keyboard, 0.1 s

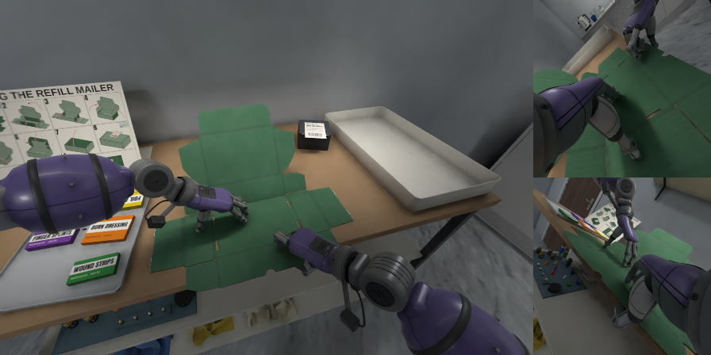R 50 480 251, -34 89 30, -67 -46 58, 29, tips 16 16 107, 16 78 108, 6 43 75, -10 40 66. L -117 461 332, 1 100 9, -96 4 -28, 96, tips 15 14 122, 21 -106 124, 4 -106 125, -12 -107 121. Base. Head -4 42. Camera 475, 0 67 74, 100 0 0

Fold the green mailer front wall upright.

R> a1 r12 w2 L> f1
